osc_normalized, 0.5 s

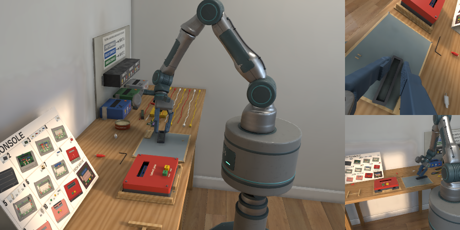R 476 -81 50, 17 55 -82, 99 -12 12, 28. Base. Camera 745 1328 660, -22 -91 -35, -98 22 4

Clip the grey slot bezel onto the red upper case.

[-0.019, -0.077, 0.069, -0.436, 0.090, -0.097, 0.15, 0.000, 0.000, 0.000]
